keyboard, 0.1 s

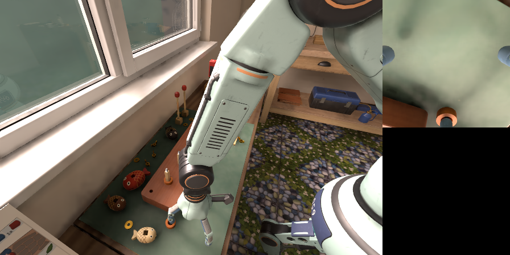R 7 554 240, 0 100 0, -48 0 -87, 124, tips 0 -70 147, 61 35 147, -60 35 147. Base. Camera 592, -1 63 78, 100 1 0

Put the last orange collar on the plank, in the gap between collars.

> r4 x17 thumb 0 1 0 index -3 -2 0 middle 4 -2 0
